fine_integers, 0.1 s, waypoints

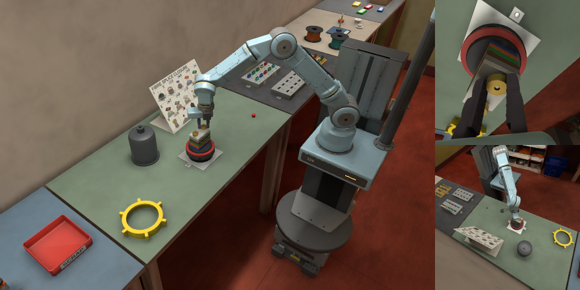R 408 -455 150, -1 0 -100, -69 73 0, 24. Camera 1303 265 1040, -61 -45 -66, -60 80 0
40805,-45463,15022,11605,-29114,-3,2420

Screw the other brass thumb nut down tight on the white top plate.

41015,-45293,15025,7570,-30403,-15,43
